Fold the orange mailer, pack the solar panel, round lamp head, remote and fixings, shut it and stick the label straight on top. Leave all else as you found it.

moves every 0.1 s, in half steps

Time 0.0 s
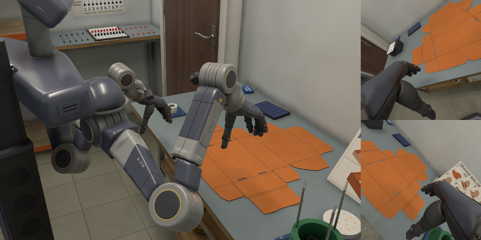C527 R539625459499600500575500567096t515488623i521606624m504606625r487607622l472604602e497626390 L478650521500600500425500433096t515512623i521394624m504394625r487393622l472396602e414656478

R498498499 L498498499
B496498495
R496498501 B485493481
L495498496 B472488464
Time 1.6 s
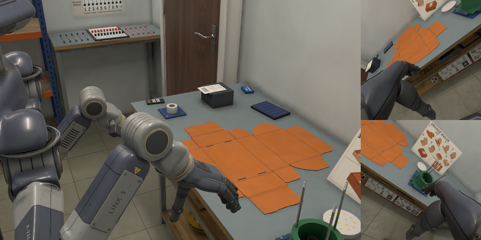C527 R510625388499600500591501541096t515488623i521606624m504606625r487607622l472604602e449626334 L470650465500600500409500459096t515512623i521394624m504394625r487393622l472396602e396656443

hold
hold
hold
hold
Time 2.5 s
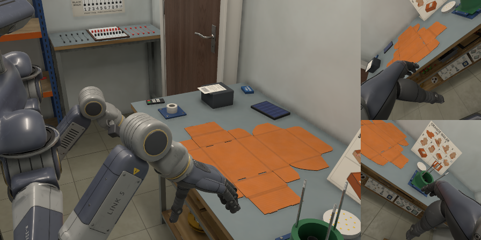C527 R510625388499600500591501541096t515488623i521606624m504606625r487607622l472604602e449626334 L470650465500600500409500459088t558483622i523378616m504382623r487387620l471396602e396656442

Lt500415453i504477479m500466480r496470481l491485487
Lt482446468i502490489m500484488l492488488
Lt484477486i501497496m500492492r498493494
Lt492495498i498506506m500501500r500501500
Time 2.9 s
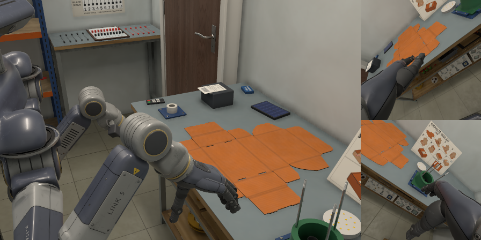C527 R510625388499600500591501541096t515488623i521606624m504606625r487607622l472604602e449626334 L470650465500600500409500459031t562401577i526359600m504350605r483358601l462382591e396656442

Lt496508507i492531522m500528517r501519513l499500499
Lt490523511i491564526m500582514r503564517l503530514
Lt480537509i494573516m502599475r506593486l512568502
Lt469544497i498553502m503571454r506576453l515574472
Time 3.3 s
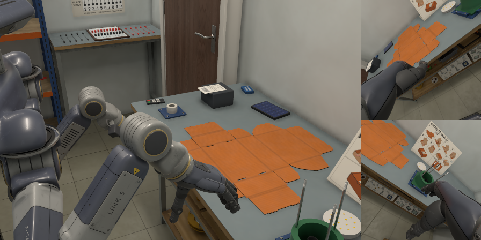C527 R510625388499600500591501541096t515488623i521606624m504606625r487607622l472604602e449626334 L470650465500600500409500459000t548421589i517423629m504431616r486425617l468416605e396656442

Lt474533493l510546457
Lt485518494i500510497m501504486l506512468
Lm500501494r501501493
Lt497502498m500500496r500500495l501499496
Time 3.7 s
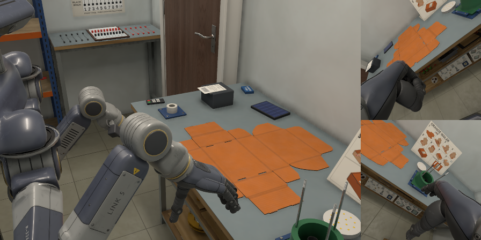C527 R510625388499600500591501541096t515488623i521606624m504606625r487607622l472604602e449626334 L470650465500600500409500459000t524454582i517451625m506457577r490460570l477462562e396656442

Rt511507502i500505498m500502500 Ll501500498
Rt543533499i502515493m500510498r499506498l499501499 Lt499501499
Rt559563483i504530481m500524494r498514495l496506496 Lt499500500
Rt544584463i505529479m500538483r497527485l492513490 Lt499500500i500498501
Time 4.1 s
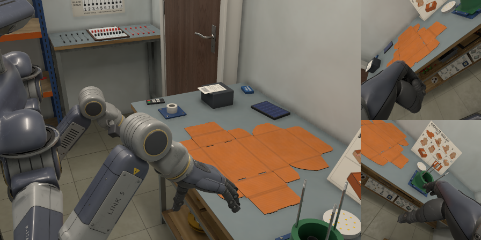C527 R510625388499600500591501541087t558518622i523622616m504618623r487613620l471604602e449626334 L470650465500600500409500459000t523456581i517454624m506457574r490460566l478462560e396656442

Rt500585453i504523479m500534480r496529480l491515487 Li500498501
Rt483555467i502510489m501516488l492512488 Lt499500500
Rt483523486i501503496m501508492r498508493
Rt491505499i498494506m500499501r499502498
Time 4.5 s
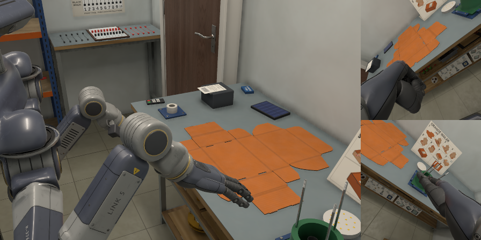C527 R510625388499600500591501541030t562600576i526641600m505650606r483642600l462618591e449626334 L470650465500600500409500459000t522456581i517452625m506457574r490460566l478462560e396656442

Rt495491508i492469522m499471517r500488510l499500499
Rt490477512i491436526m499418514r503437519l503470514
Rt480463509i494427516m502401474r507405490l512432502
Rt469456497i498447502m503430452r507420455l515426472
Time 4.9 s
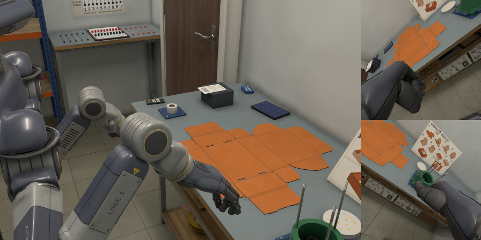C527 R510625388499600500591501541000t548579588i517577629m504569616r485577618l468584605e449626334 L470650465500600500409500459000t521456581i517452625m506457574r490460566l478462560e396656442

Rt475467493m503475459r505463450l510454457
Rt484480494i500490497l506488468
Rt493494497m500499495r500499491l503500487
Rt497498499
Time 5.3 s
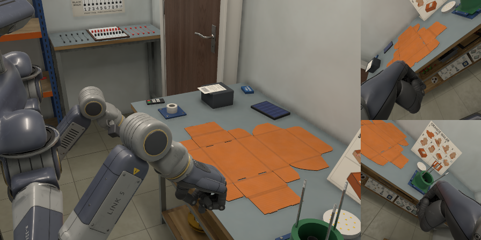C527 R510625388499600500591501541000t523545581i517549625m506544575r490540568l477538561e449626334 L470650465500600500409500459000t521456581i517452625m506457574r490460566l478462560e396656442

Rt498499499 L500498500
L506496502501502498500
L516492502500504494500
Rt499500500i500502501 L527486501499504489500e518502509
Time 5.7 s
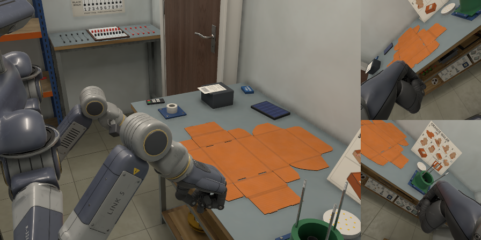C527 R510625388499600500591501541000t522544580i517546624m506543574r490540566l478539560e449626334 L472649465502600500408502460000t521456581i517452625m506457574r490460566l478462560e397656442

Ri500502501 L537482502499506487500e527504514
L546480504500510485500e533504517
L555474505501510482500e536504520
L561470506501510480500e539504523
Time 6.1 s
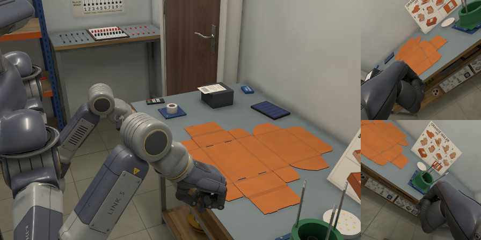C527 R510625388499600500591501541000t521544580i517548625m506543574r490540566l478539560e449626334 L483644466513599500407512466000t521456581i517452625m506457574r490460566l478462560e405656446

L566466508502512478500e544504529
L572462511501514475500e546506536
L575462514501516473500e549506542
L576462517504516472500e548508551
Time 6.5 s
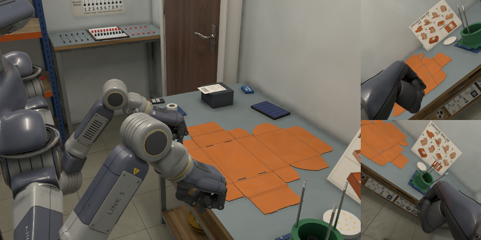C527 R510625388499600500591500541000t521544580i517548625m506543574r490540566l478539560e449626334 L498637467527596499407526475000t521456581i517452625m506457574r490460566l478462560e415657454

L577460521504516472500e549506557
L576460527501516473500e547506563
L572464532501514473500e544506568
L569470536501514473500e538508575
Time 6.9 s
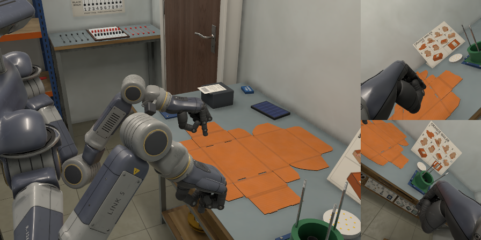C527 R510625388499600500591500541000t521544580i517548625m506543574r490540566l478539560e449626334 L518628473547588497412547488000t521456581i517452625m506457574r490460566l478462560e426658467

L565474543499514475500e532506579
L559478551498512479500e527506582
L553484558495510480500e522506587
L551488557497510482500e517500588
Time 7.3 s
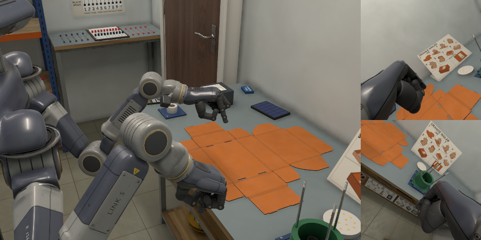C527 R510625388499600500591500541000t521544580i517548625m506543574r490540566l478539560e449626334 L533623483560579492420560495000t521456581i517452625m506457574r490460566l478462560e433659485

L550486553499510489500e521488589
L547486548502508494500e525474592
L545492556504504501500e522466595
L539504571507500506500e515460595
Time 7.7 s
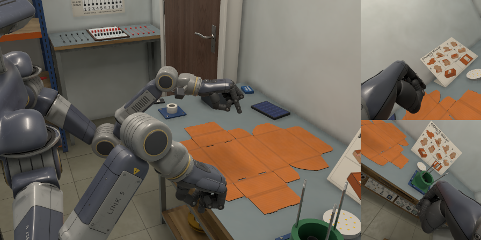C527 R510625388499600500591500541000t521544580i517548625m506543574r490540566l478539560e449626334 L544621494562578489422563500000t521456581i517452625m506457574r490460566l478462560e438653505

L532516586506496508500e505462595
L524526600505492512500e497462593
L515532612505490514500e490462589
L506534620503488513500e482464582
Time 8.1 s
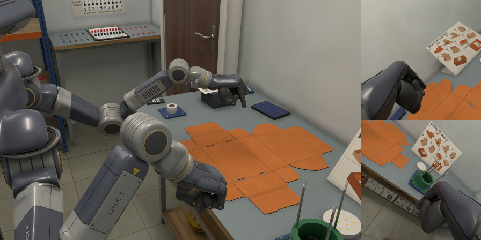C527 R510625388499600500591500541000t521544580i517548625m506543574r490540566l478539560e449626334 L550626513556583496417556499000t521456581i517452625m506457574r490460566l478462560e438645526

L497536626503484513500e477464575
L488536625503482513500e471468567
L482534619501484511500e473470559
L478528610501484511500e472474548
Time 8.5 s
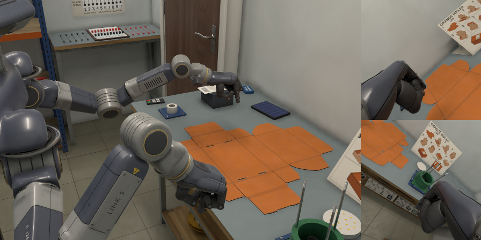C527 R510625388499600500591501541000t521544580i517548625m506543574r490540566l478539560e449626334 L549635544547588504412547489000t521456581i517452625m506457574r490460566l478462560e432638541

L475524599502484509500e476476541
L475520582500486506500e478480533
L478514566498490506500e483484524
L483508547499492504500e489488516
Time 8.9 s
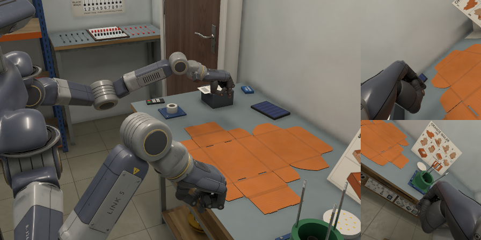C527 R510625388499600500591501541000t521544580i517548625m506543574r490540566l478539560e449626334 L544640563541591509411541480000t521456581i517452625m506457574r490460566l478462560e427633549

L489506526
L493502509502498501500
hold
hold
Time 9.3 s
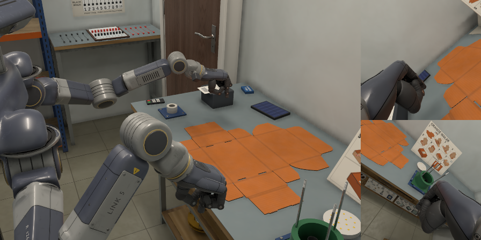C527 R510625388499600500591501541000t521544580i517548625m506543574r490540566l478539560e449626334 L542641567540591510411541478000t521456581i517452625m506457574r490460566l478462560e426633550

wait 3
L496496501
hold
hold
L496498499
hold
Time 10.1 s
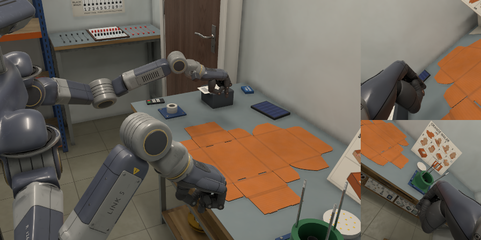C527 R510625388499600500591501541000t521544580i517548625m506543574r490540566l478539560e449626334 L542641566540591510411541478000t521456581i517452625m506457574r490460566l478462560e426633550

R508502523501498498500
R528512572504496493500
R543518609506494487500
R548520621506494487500e573502543
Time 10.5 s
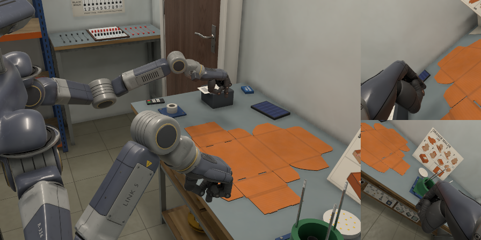C527 R516628401504600503590495544000t521544580i517548625m506543574r490540566l478539560e458627338 L542641566539591510411541478000t521456581i517452625m506457574r490460566l478462560e426633550

R548520621506494487500e570500546
R548518619506494485500e570500554
R554518612508494486500e566506562
R569518604508494486500e560506562
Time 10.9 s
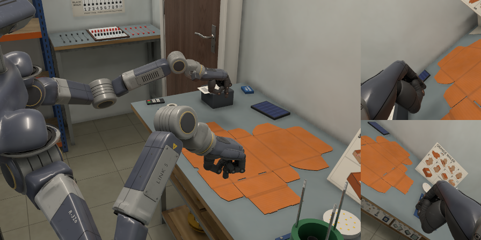C527 R529632428513599507587485547000t521544580i517548625m506543574r490540566l478539560e473627350 L542641566540591510411541478000t521456581i517452625m506457574r490460566l478462560e426633550

R582518595508496486500
R590516587508496486500
R598514583508496488500e545504570 L498498499
R600514581508496488500e541496569
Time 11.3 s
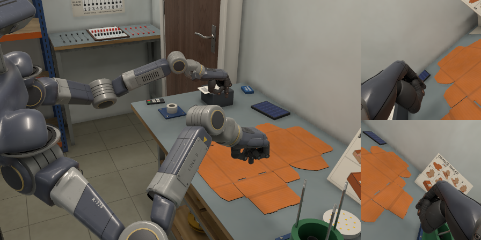C527 R549636448521597513583475550000t521544580i517548625m506543574r490540566l478539560e484628365 L542641567539591510411541478000t521456581i517452625m506457574r490460566l478462560e426633550

R601514579508496486500e538498575
R601514579508496486500e534498582
R601512579508496486500e530494587
R601514579508496486500e526488594
